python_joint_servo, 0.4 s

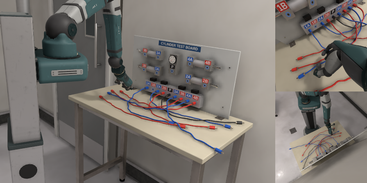R joints -38 57 113 -24 89, 470 363 934, -2 74 -67, 77 -41 -49, 21, tips 16 22 107, 17 72 107, 6 43 74. Torso joints 824. Base. Camera -114 -1030 1396, 42 85 -31, 90 -43 5
arm.servo_j([-0.662, 0.989, 1.976, -0.421, 1.549])
arm.gripper.move(0.021)
arm.move_thumb(0.016, 0.022, 0.107)
arm.move_index(0.017, 0.072, 0.107)
arm.move_middle(0.006, 0.043, 0.074)
torso.move(0.824)
base.move(0.000, 0.000, 0.000)

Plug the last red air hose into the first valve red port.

arm.servo_j([-0.719, 0.995, 2.087, -0.644, 1.313])
arm.move_thumb(0.017, 0.021, 0.107)
